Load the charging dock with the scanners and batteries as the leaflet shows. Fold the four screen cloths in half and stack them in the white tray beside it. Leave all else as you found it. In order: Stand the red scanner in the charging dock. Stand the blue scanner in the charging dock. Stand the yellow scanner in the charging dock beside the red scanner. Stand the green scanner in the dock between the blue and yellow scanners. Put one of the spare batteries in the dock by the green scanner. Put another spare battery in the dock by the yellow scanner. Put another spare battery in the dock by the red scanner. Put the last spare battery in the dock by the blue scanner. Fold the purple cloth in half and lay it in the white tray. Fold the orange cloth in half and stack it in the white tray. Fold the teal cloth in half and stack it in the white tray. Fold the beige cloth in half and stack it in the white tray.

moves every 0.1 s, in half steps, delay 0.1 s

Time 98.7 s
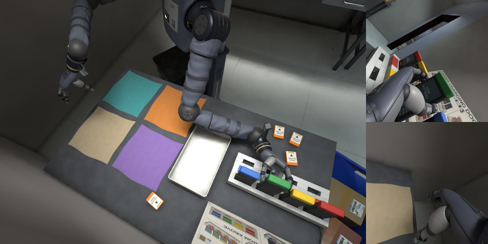C561 R373673384500600500412500452096t515488623i521606624m504606625r487607622l472604602e386619477 L572683288457478412410500544063t515492624i523415626m506415625r490457556l478458551e496679363

L503504504e506514522
L501508503e507514520
L500510500e507512517
L500514500e507512517
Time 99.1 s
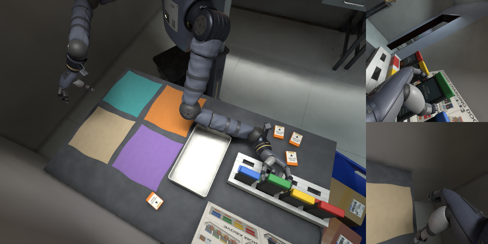C561 R373673384500600500412500452096t515488623i521606624m504606625r487607622l472604602e386619477 L572685289457478412410500544063t515492624i523415626m506415625r490457556l478458551e497682366

L500514500t501480498e507510517
L500512500e506510515
L500506500
hold
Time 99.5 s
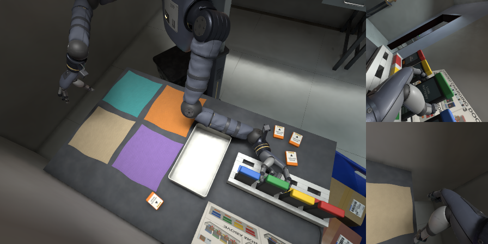C561 R373673384500600500412500452096t515488623i521606624m504606625r487607622l472604602e386619477 L572688288457478412410500544063t514492624i523415626m506415625r490457556l478458551e499684370

hold
L502502501506500497500t502483499i500508500m500508499
L501504503513500493500t502484499i500507500
L501506503515500492500t502486499m500507499
L500506500515500492500i500506500
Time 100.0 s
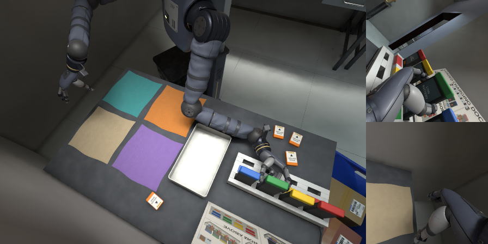C561 R373673384500600500412500452096t515488623i521606624m504606625r487607622l472604602e386619477 L572688288457481412410500544063t514492624i524415626m506414625r490457556l478458551e499685371

L500506500515500492500t502487500m500507499
L500506500515500492500m500506499
L499506502515500492500t502488500i499505500
L499506502515500492500
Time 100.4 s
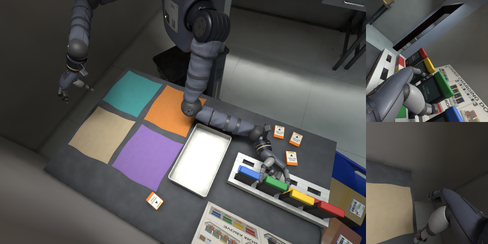C561 R373673384500600500412500452096t515488623i521606624m504606625r487607622l472604602e386619477 L572691288456495410410500544064t515493624i524415626m506414625r490457556l478458551e499685373

L501506503515500492500
L502506501515500492500
L502506501510500494500
L500506500506500497500
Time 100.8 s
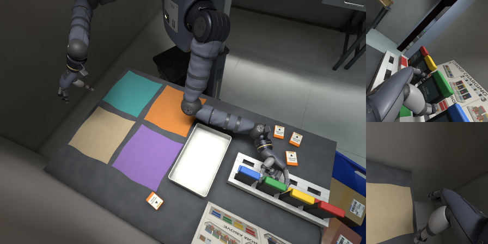C561 R373673384500600500412500452096t515488623i521606624m504606625r487607622l472604602e386619477 L572693288456508410410500544064t515493625i523414626m506414625r490457556l478458551e499686374

L499506502
hold
hold
hold
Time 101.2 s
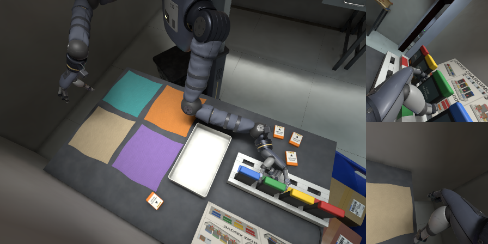C561 R373673384500600500412500452096t515488623i521606624m504606625r487607622l472604602e386619477 L572694289457511411410500544064t516493625i523414626m507414625r490457556l478458551e499686375

Lt500494500i500503500m500503500
Lt499500500i499500500m499500500
Lt500502500i500498500m500498500
Lt500503500i500497500m500497500
Lt500503500i500496500m500496500
Lt499504500i500496500m500495500r500501502l500501501
Li500497500m500495500r500504504l500500503
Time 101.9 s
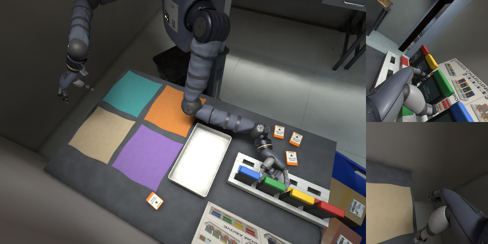C561 R373673384500600500412500452096t515488623i521606624m504606625r487607622l472604602e386619477 L572694289457511411410500544070t516496625i523411626m507412626r490457556l478458551e499686375

Lm500497500r500501505l500501503
Lm500499500r500501503l501503504
Lr500499505l501502505
Ll500500503
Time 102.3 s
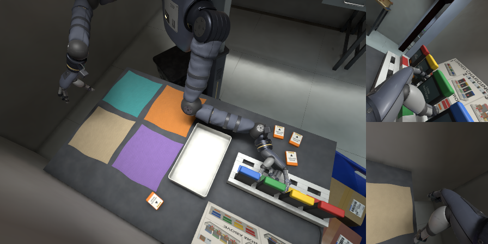C561 R373673384500600500412500452096t515488623i521606624m504606625r487607622l472604602e386619477 L572694289457511411410500544076t515499625i523408626m507408626r490459560l478460555e499686375

Ll500499503
Lr500500502l500500502
L507496513
L518492535m499499499r500501501
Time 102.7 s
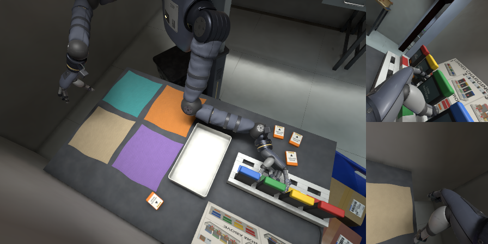C561 R373673384500600500412500452096t515488623i521606624m504606625r487607622l472604602e386619477 L572694289457511411410500544076t515499625i523408626m507408626r490459564l478460559e499686375

L526490553r500501501
L529488559m499500500e515510522
L523490546m500500501
L511496522
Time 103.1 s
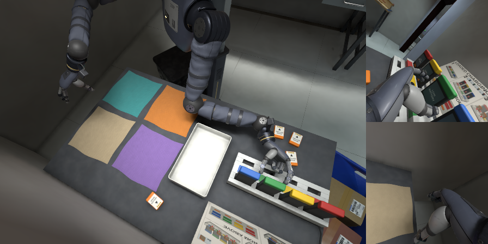C561 R373673384500600500412500452096t515488623i521606624m504606625r487607622l472604602e386619477 L577692298457511411410500544077t515499625i523408626m506407625r490460566l478461560e501688379

hold
L500500500
hold
hold
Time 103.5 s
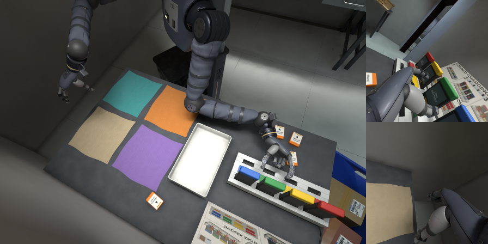C561 R373673384500600500412500452096t515488623i521606624m504606625r487607622l472604602e386619477 L578692301456511411410500544077t515499625i523408626m506407626r490460566l478461560e502689380

Li500499500m500501499
Lt500503500i498495500m500515496
Lt500508500i495491500m499536482
Lt500511499i494489499m500543463
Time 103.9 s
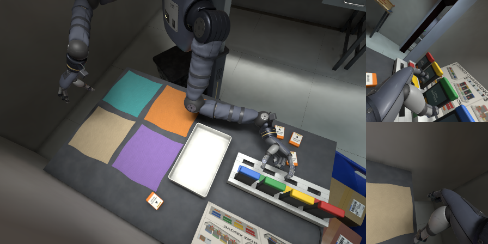C561 R373673384500600500412500452096t515488623i521606624m504606625r487607622l472604602e386619477 L578691301457511411410500544076t515500625i523407626m506411625r490460566l478461560e502689380

Lt500510498i494492498m501532455
hold
hold
Lt500501500m500501495
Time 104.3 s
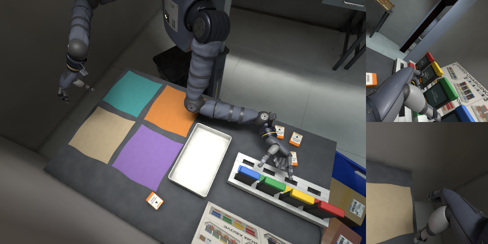C561 R373673384500600500412500452096t515488623i521606624m504606625r487607622l472604602e386619477 L578691301457511411410500544071t515511623i516397625m506455579r490460566l478461560e502689380

hold
hold
hold
L503498504507500495500t500492502i500508501
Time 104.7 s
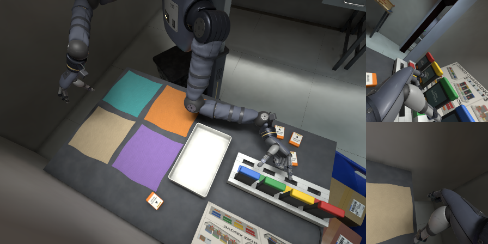C561 R373673384500600500412500452096t515488623i521606624m504606625r487607622l472604602e386619477 L578691301457511411410500544071t515513623i516397625m506456574r490460566l478461560e502689380

L505496507516500491500t500487502i500512501
L505496512525500488500t500486501i500511500
L506496515530500487500t500490500
L507494517534500484500i500506499
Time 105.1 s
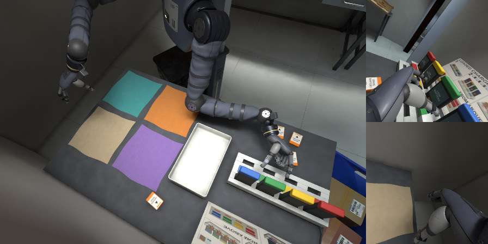C561 R373673384500600500412500452096t515488623i521606624m504606625r487607622l472604602e386619477 L579692303458526413410500544051t515499626i516410626m506456574r490460566l478461560e503689382

L508494518534502484500t500496499i500504500
L510496519532502483500t500501500
L512496520531500485500t500495500i500508500m500500498r500500498l501500499e518504501
L512496520531500485500t500497500i500501500m500500501r499500500l501500500e517502498
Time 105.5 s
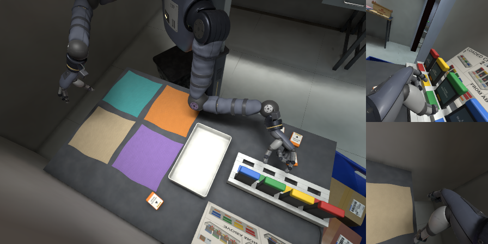C561 R373673384500600500412500452096t515488623i521606624m504606625r487607622l472604602e386619477 L581692307462551423410500544046t515496625i516415626m506456574r490460566l478461560e507691384

L511494522532500483500t500498500m500500501r500500501
L510496524534500484500t500498500r500500501
L512498525533500486500
L513498526531500485500
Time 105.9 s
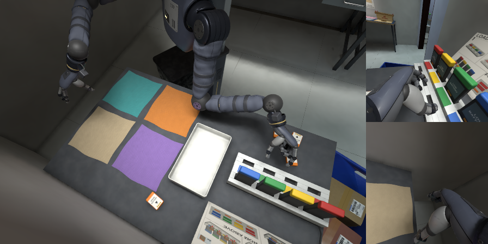C561 R373673384500600500412500452096t515488623i521606624m504606625r487607622l472604602e386619477 L583692312468569435410500544042t515493625i516416626m506456574r490460566l479461560e511691384

L513498526531500485500
L513500526533498486500
L515500531533496486500
L518504535533496486500
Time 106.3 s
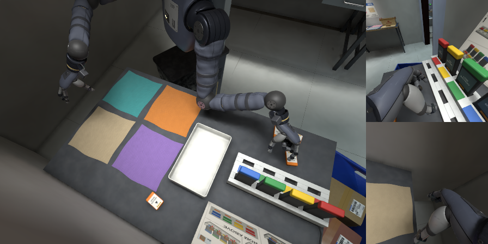C561 R373673384500600500412500452096t515488623i521606624m504606625r487607622l472604602e386619477 L587692319479587455410500543041t515491625i516416626m506456574r490460566l479461560e516692386

L517506536533498486500
L518506537534498484500
L518508537533496486500
L518510537533496486500
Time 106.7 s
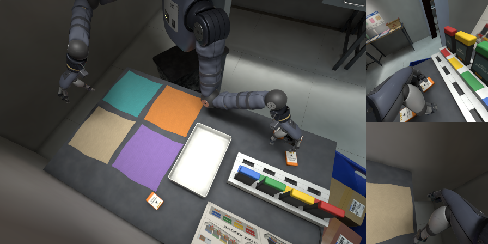C561 R373673384500600500412500452096t515488623i521606624m504606625r487607622l472604602e386619477 L591694327490597478408500540041t515491625i516416626m506456574r490460566l479461560e522693388

L518512535533496486500
L517514532533496486500
L515514531533496486500
L513518530534496489500
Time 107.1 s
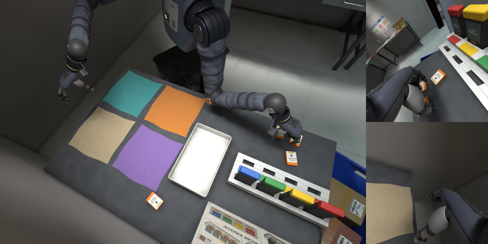C561 R373673384500600500412500452096t515488623i521606624m504606625r487607622l472604602e386619477 L596697336500600501407500537041t515491625i516416626m506456574r490460566l479461560e527693392

L514520528534496489500
L512522527534496489500
L512526527534496489500
L512528527534496487500
